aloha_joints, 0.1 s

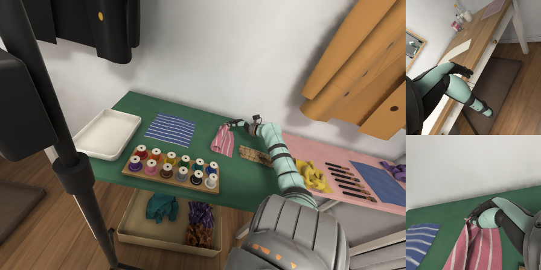R joints -9 51 55 75 105 -59 52, 385 -731 70, 78 41 -48, 37 -91 -18, 0, tips 12 47 101, 18 53 104, 3 53 105. L joints 90 63 -56 94 87 -97 90, 666 220 168, 0 0 -100, -99 -16 0, 81, tips 13 10 103, 18 -89 104, 3 -89 105. Torso joints 112. Base. Head -55 30. Camera 210 -76 500, 31 -71 -63, -78 -57 26
[1.573, 1.098, -0.973, 1.647, 1.523, -1.688, 1.568, 1.00, 0.013, 0.010, 0.103, 0.018, -0.089, 0.104, 0.003, -0.089, 0.105, -0.149, 0.886, 0.968, 1.308, 1.835, -1.027, 0.903, 0.00, 0.012, 0.047, 0.101, 0.018, 0.053, 0.104, 0.003, 0.053, 0.105, 0.112, 0.000, 0.000, 0.000, -0.961, 0.522]

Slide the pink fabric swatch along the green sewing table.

[1.573, 1.099, -0.973, 1.648, 1.523, -1.689, 1.568, 1.00, 0.013, 0.010, 0.103, 0.018, -0.089, 0.104, 0.003, -0.089, 0.105, -0.105, 0.878, 0.977, 1.282, 1.872, -1.008, 0.916, 0.00, 0.016, 0.066, 0.090, 0.017, 0.039, 0.099, 0.003, 0.045, 0.101, 0.112, 0.000, 0.000, 0.000, -0.961, 0.523]
